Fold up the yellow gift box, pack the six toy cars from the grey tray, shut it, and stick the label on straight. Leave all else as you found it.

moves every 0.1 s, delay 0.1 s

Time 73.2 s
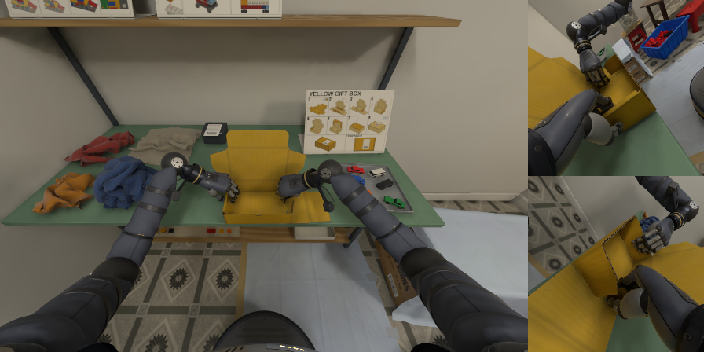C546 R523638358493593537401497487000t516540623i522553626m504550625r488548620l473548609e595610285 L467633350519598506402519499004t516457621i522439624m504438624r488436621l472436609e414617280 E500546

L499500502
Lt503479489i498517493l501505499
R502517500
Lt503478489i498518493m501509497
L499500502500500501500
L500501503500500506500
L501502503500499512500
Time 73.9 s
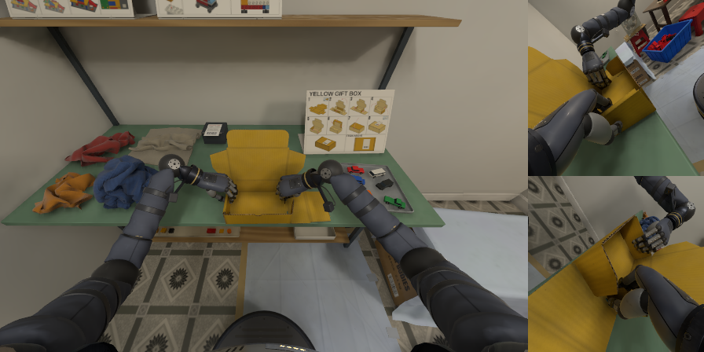C546 R523638358493593537401497487000t516541623i522553626m504550625r488548620l473548609e595610285 L467633350518598505402518499003t516458621i520439625m504439624r488437621l472436609e415616281 E500546

L502502502500499516500
L502502502500499516500
L502503502500499515500t504476488i500518493m500509497l500502500
L502505502500499514500
L501505502500500509500
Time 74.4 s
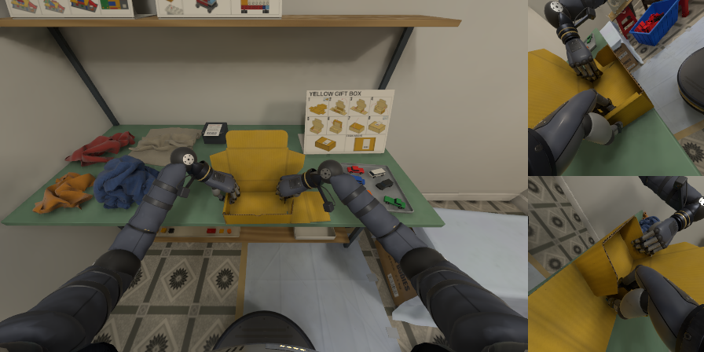C546 R523638358493593537401497487000t516541623i522553626m504550625r488548620l473548609e595610286 L468633350494600506400494499004t516459621i520440625m504439624r488438620l473440608e415613286 E500546

hold
hold
R502511500
R502506500t502525489i498484493m501494497
R502505500t501509497i499494498m500498499r500499500
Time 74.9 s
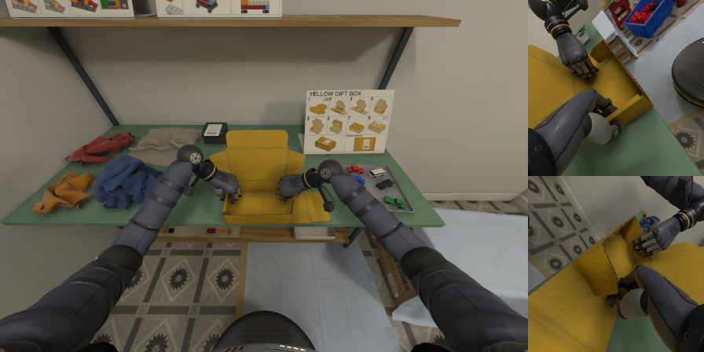C546 R523638358493593536401498487000t516541623i522554626m504550625r488548620l473548609e595610285 L468633350487599506401487499004t516459622i520441624m504440624r488439620l472440609e416612287 E500546

Rt500499500i500501500m500501500r500501500l500501500 Lt503474486r500501500
Rt500498500i501502500m500502500r500502500l500502500
Rt500497500i500503500m500503500r500504500l500504500
Rt500496500i500504500m500504500r500504500l499505500
Rt500488500i500514500m500512500r500513501l499515501
